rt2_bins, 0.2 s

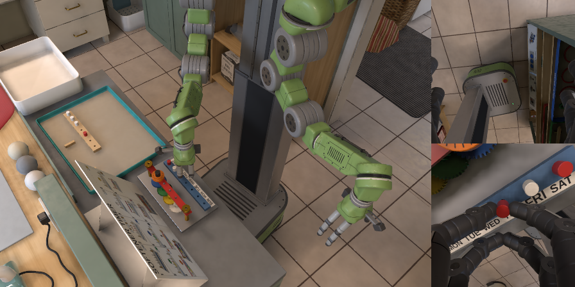R 398 46 54, 0 0 -100, -65 -76 0, 8, tips 18 -12 146, 18 13 146, -18 5 145, -18 -6 145. L 246 555 125, 0 0 -100, 96 -29 0, 126, tips 18 74 147, 18 -74 147, -18 -74 147, -18 74 147. Base. Camera 905 618 1135, -48 -42 -77, -68 73 2

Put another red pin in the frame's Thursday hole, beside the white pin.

0 128 128 124 128 128 128 255 128 128 128 128 128 128 128 128 128 128 128 128 128 128 128 128 128 128 0 128 128 128 128 128 128 128 128 128 128 128 128 128 128 128
